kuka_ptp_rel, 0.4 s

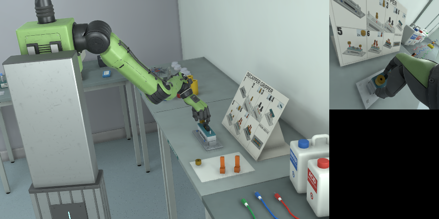R joints 13 34 66 -96 120, 382 -541 79, 8 -5 -100, -67 -74 -2, 32, tips 17 13 124, 15 77 125, 7 43 74, -10 41 66. Torso joints 908. Base. Camera -1557 -479 979, 92 5 -39, 1 -99 -10

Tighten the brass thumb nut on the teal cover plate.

PTP_REL {A1 -0.66, A2 0.24, A3 1.10, A4 -0.45, A5 0.29}
GRIP(27.2)
SET_thumb({thumb_x -1.3, thumb_y 1.8, thumb_z 0.6})
SET_index({index_x -0.4, index_y -2.1, index_z 0.1})
SET_base({forward -0.2, left 0.0, turn_left -0.05})
